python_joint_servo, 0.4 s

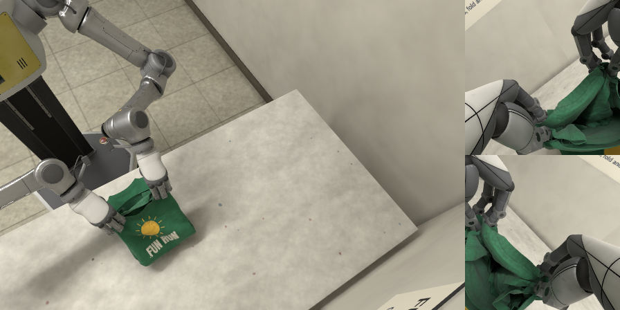R joints 66 45 -80 115 21 -76 91, 672 -67 191, 21 2 -98, 97 8 21, 0, tips 19 50 132, 28 62 136, 8 64 137, -11 54 132. L joints 43 33 -45 111 21 -74 47, 691 83 191, 20 -7 -98, -93 31 -21, 0, tips 19 -51 131, 25 -64 136, 7 -62 137, -11 -54 132. Torso joints 775. Base. Camera 1091 -66 1165, -29 36 -89, 74 67 3
right.servo_j([1.151, 0.780, -1.398, 2.007, 0.366, -1.320, 1.581])
right.gripper.move(0.000)
right.move_thumb(0.019, 0.050, 0.132)
right.move_index(0.028, 0.062, 0.136)
right.move_middle(0.008, 0.064, 0.137)
right.move_ring(-0.011, 0.054, 0.132)
left.servo_j([0.743, 0.579, -0.787, 1.931, 0.371, -1.290, 0.816])
left.gripper.move(0.000)
left.move_thumb(0.019, -0.051, 0.131)
left.move_index(0.025, -0.064, 0.136)
left.move_middle(0.007, -0.062, 0.137)
left.move_ring(-0.011, -0.054, 0.132)
torso.move(0.775)
base.move(0.000, 0.000, 0.000)

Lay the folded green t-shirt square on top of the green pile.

right.servo_j([1.113, 0.773, -1.436, 2.057, 0.278, -1.358, 1.636])
right.move_thumb(0.023, 0.082, 0.113)
right.move_index(0.020, 0.037, 0.124)
right.move_middle(0.006, 0.047, 0.129)
left.servo_j([0.676, 0.598, -0.811, 1.999, 0.301, -1.279, 0.849])
left.move_thumb(0.023, -0.081, 0.113)
left.move_index(0.021, -0.038, 0.124)
left.move_middle(0.006, -0.047, 0.129)
